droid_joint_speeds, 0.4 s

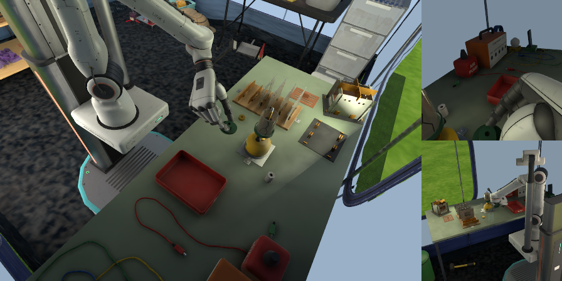R joints -42 -9 135 -83 76 150, 509 122 112, 63 9 -77, 15 -99 1, 14, tips 21 41 176, 23 87 178, 9 64 89, -15 61 79, -31 59 72. Torso joints 368. Base. Camera 697 -363 684, -27 54 -80, 84 54 7

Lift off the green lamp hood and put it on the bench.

[-0.01, 0.36, 0.16, -0.15, -0.28, 0.65, 1.00, 0.005, 0.000, -0.002, 0.000, 0.000, 0.000, 0.000, 0.000, 0.000, 0.000, 0.000, 0.000, 0.000, 0.000, 0.000, 0.000, 0.000, 0.000, 0.000]
